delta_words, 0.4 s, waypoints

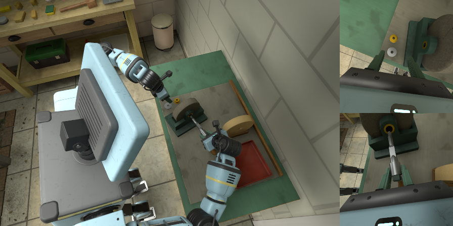R 114 946 397, -35 74 57, 85 0 53, 27. L -71 921 615, 30 94 17, 44 3 -90, 62. Base. Camera 1922, -5 87 48, 100 6 0

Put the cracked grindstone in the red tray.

R right 17 up 36 near 92 tipaway 0 close 26 L right 26 up 76 near 48 tipaway 8 ccw 6 tipright 18 B500500500
